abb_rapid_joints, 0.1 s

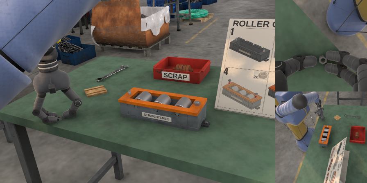R joints 123 10 -108 136 -59 14 67, 436 63 853, 0 0 -100, -85 53 0, 17, tips 0 -20 158, 15 19 160, -15 19 161. Torso joints 514. Base. Camera 63 -713 1306, 63 65 -42, 69 -72 -8
MoveAbsJ [122.9,10.2,-108.0,136.3,-59.0,14.4,66.7], vmax, fine, tool0;
g_MoveTo 17.0;
Set_thumb [0.0,-20.5,158.5];
Set_index [15.2,18.9,160.1];
Set_middle [-15.2,19.2,160.5];
Set_torso [514.4];
Set_base [0.0,0.0,0.0];

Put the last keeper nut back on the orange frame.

MoveAbsJ [122.9,10.2,-108.0,136.4,-59.0,14.3,66.8], vmax, fine, tool0;
g_MoveTo 10.7;
Set_thumb [0.0,-15.5,158.5];
Set_index [15.2,14.9,160.1];
Set_middle [-15.2,14.2,160.4];
